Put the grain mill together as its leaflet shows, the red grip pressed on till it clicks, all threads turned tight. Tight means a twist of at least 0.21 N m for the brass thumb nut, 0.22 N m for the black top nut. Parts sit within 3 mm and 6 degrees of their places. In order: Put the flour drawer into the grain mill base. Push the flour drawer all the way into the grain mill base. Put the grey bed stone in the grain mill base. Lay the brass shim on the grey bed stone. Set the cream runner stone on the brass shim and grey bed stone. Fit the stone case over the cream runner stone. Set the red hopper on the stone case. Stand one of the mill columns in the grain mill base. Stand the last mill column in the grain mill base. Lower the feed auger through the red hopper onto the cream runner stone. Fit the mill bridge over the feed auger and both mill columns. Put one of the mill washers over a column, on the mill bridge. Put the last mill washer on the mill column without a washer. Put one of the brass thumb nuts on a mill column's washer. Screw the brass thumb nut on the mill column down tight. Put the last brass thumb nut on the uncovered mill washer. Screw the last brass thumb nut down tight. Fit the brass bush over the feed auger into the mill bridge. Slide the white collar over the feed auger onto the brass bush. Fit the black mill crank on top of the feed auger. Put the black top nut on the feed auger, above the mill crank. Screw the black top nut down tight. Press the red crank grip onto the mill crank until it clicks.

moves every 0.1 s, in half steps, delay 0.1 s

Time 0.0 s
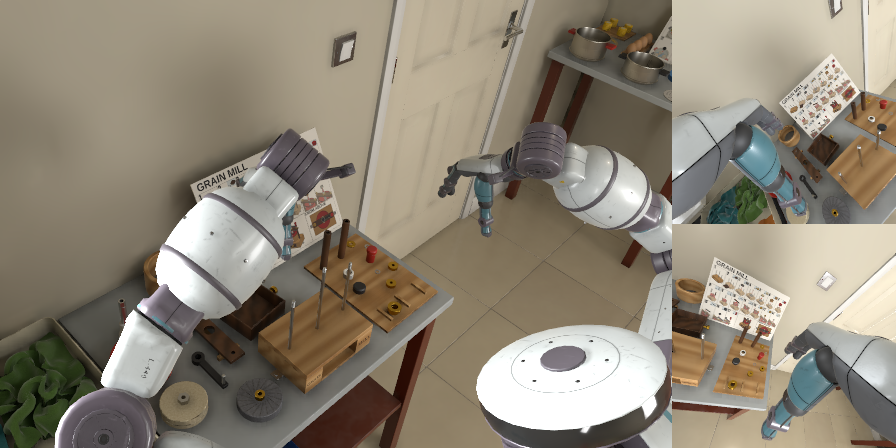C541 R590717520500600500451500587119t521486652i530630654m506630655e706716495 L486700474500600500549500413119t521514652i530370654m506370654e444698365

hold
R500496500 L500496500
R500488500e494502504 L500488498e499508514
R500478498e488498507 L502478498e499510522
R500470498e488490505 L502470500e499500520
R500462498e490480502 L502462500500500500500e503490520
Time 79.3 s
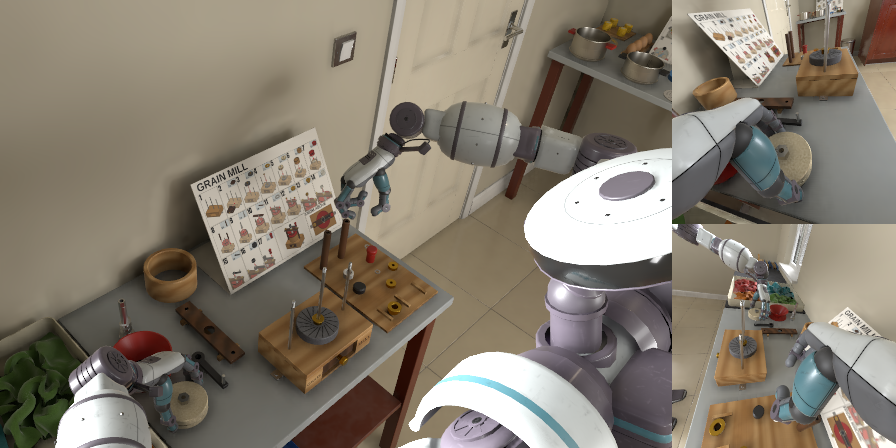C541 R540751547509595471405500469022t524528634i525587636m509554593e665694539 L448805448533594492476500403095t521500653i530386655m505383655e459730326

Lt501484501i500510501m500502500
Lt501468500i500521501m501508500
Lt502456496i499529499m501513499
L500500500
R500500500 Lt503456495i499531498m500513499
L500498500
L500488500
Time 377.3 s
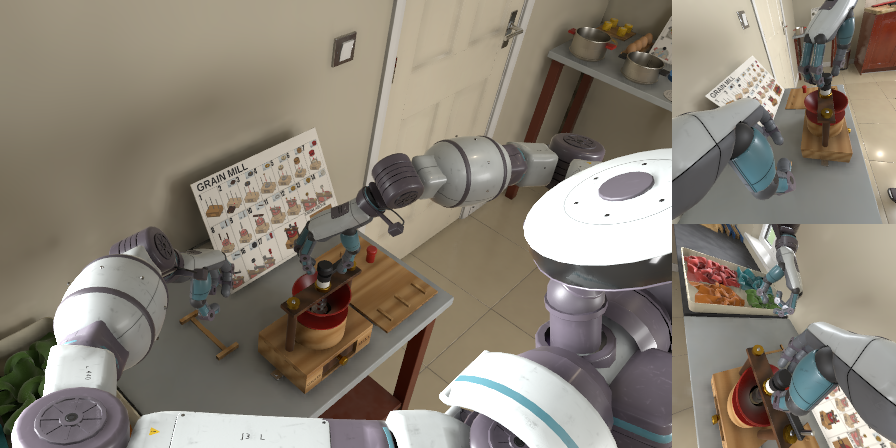C541 R518742495500600501400500502044t522526653i534590655m509591655e649697542 L465751470530595491473500404014t524466633i526417635m509446593e444672342

R479506487
R471502473
R461500474
R457500486t500503500
R458500506t499507500
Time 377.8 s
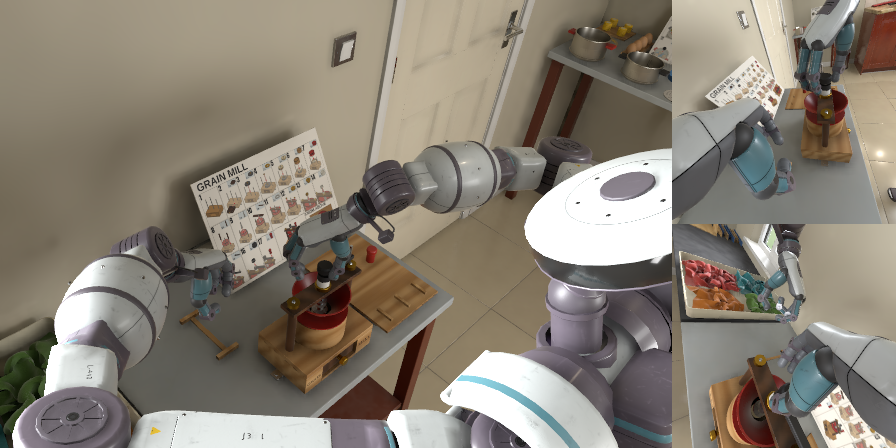C541 R511743490498600500400498503051t523519654i534590655m509590655e643699542 L465751470530595491473500404014t524466633i526417635m509446593e444672342

R463500524t497510499
R476500539t494510499
R492500548500498502500t489508499e516490501
R514502549t486501500e532488500
R534506538t487494500e546490500
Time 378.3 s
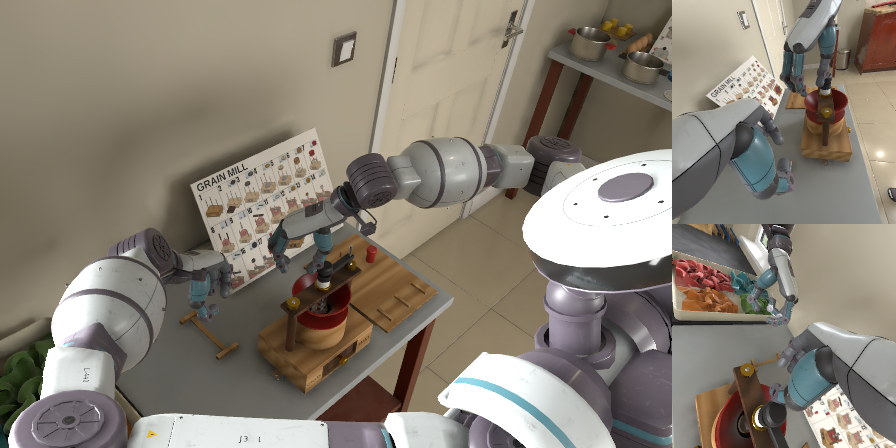C541 R504742496497600500400497503033t525537652i534590655m509590655e637699542 L464751470530595492473500404014t524466633i526417635m509446593e444672342

R545506518t492489501
R544502496t498488501
R533498476t501491501
R520500467t505497501
R502500462t506500501
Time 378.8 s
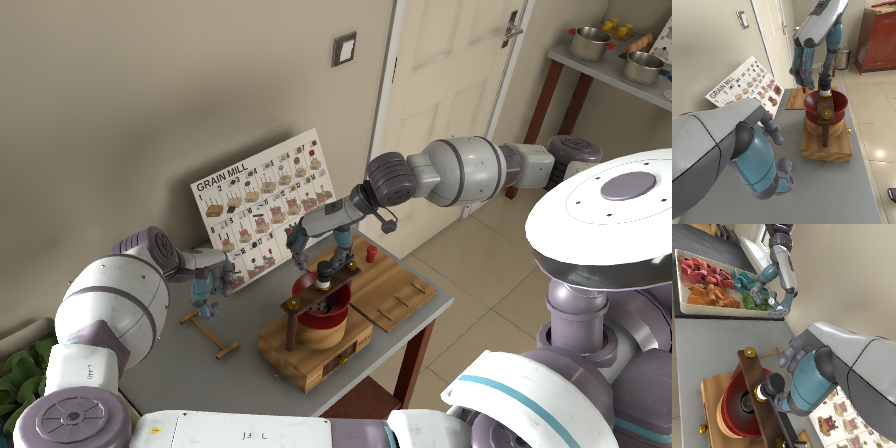C541 R514743497497600500400497502045t515524653i534590655m509590655e648698542 L465751470530595491473500404014t524466633i526417635m509446593e444672343

R486502465t506502500
R471500471t506504500
R459500486t505507499
R456500504t503509499
R461500522t499511499
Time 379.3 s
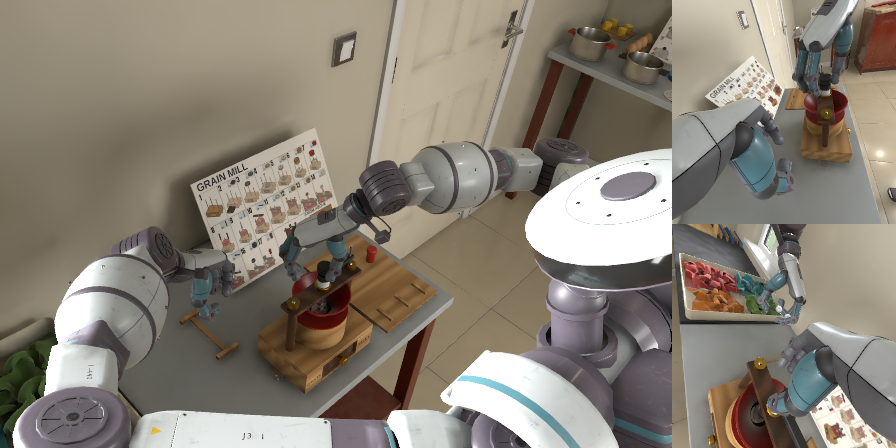C541 R509743490497600500400497502050t526520654i534590655m509590655e641700542 L465751470530595491473500404014t524466633i526417635m509446593e444672342

R476500539t495510499e492490502
R494502548t492506499
R516502545t490500500
R532504535t490493501
R543504518t493488502
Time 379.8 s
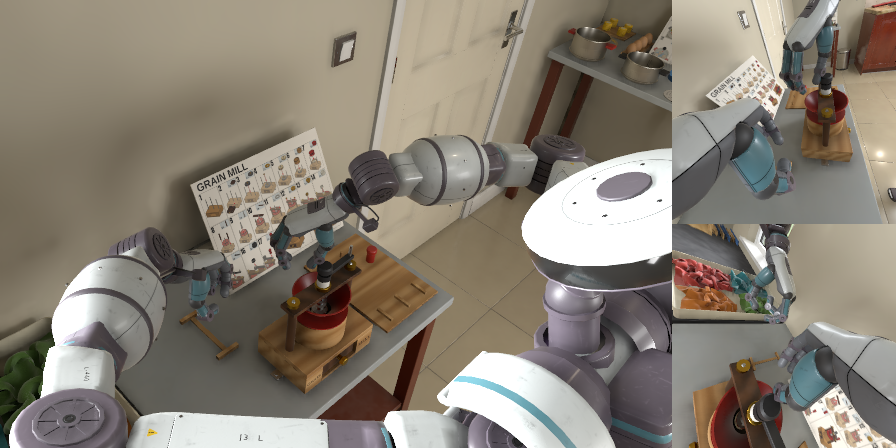C541 R506742498497600500400497503030t522540651i534590655m509590655e639699542 L464752470530595491473500404014t524466633i526417635m509446593e444672342

R544504498t497485502
R535502478t500486502
R520500465t503491501
R502500462t504495501
R486500465t504498500
